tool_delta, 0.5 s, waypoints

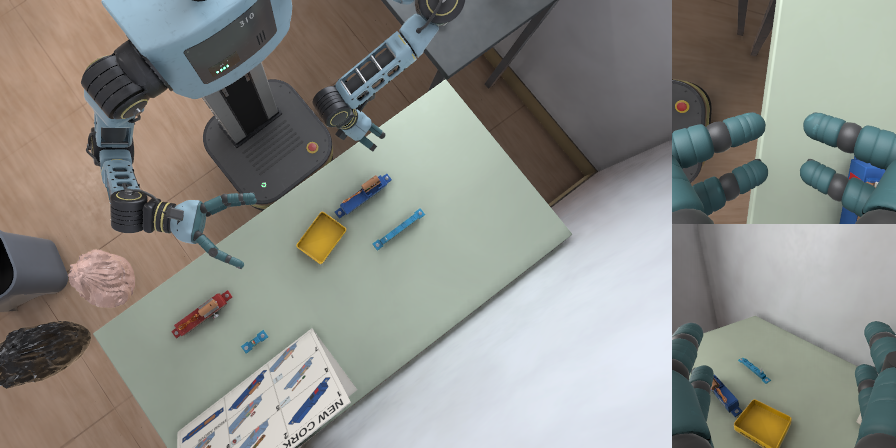R -185 890 109, 98 8 -16, -16 -4 -99, 112, tips 19 -66 131, 19 66 131, -19 66 131, -19 -66 131. L 81 1169 405, 42 91 5, 67 -28 -68, 22, tips 19 19 108, 19 -19 108, -19 -19 108, -19 19 108. Base. Camera 1221, 0 99 14, 100 0 0

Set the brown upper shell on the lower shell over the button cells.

R500500500500500500500r500500500 L436583503441513493501t500500501i500499501m500499501r500501501 B500500500
